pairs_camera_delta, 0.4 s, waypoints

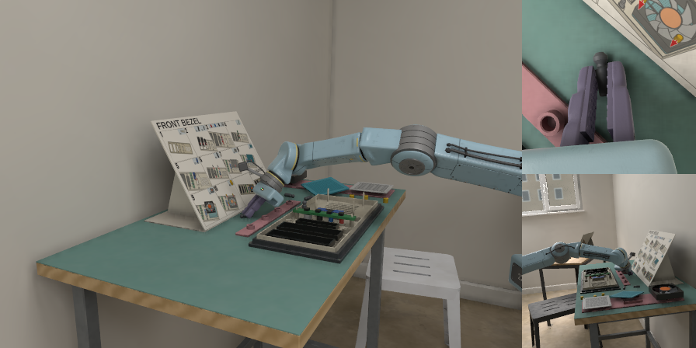R -36 103 1153, -64 76 -13, -40 -18 90, 10. Base. Camera 352, 0 -98 -21

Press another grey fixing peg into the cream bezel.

position x=+10 y=-29 z=-38 rotation rx=+0.0 ry=-5.7 rz=-1.1 grip=-10 | base forward=-1 left=+0 turn_left=+0.0
